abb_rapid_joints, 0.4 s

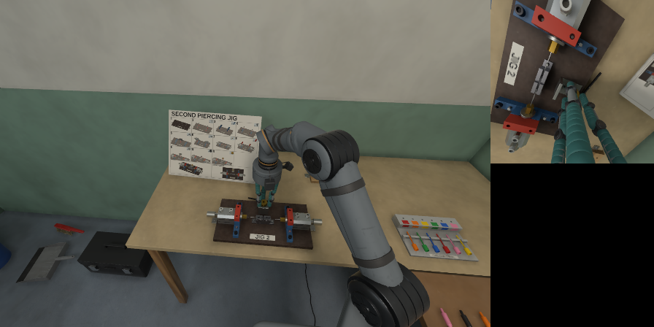R joints 31 -63 43 80 -18 67 -145, 567 151 48, 1 0 -100, 36 93 1, 31. Torso joints 675. Base. Camera 24 176 718, 75 7 -66, 9 -100 0
MoveAbsJ [31.1,-63.0,42.9,79.6,-18.4,66.9,-145.3], vmax, fine, tool0;
g_MoveTo 30.6;
Set_torso [675.4];
Set_base [0.0,0.0,0.0];

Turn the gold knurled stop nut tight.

MoveAbsJ [30.7,-62.4,42.7,80.0,-18.2,66.7,-159.9], vmax, fine, tool0;
g_MoveTo 0.0;
Set_base [-0.2,0.0,0.0];
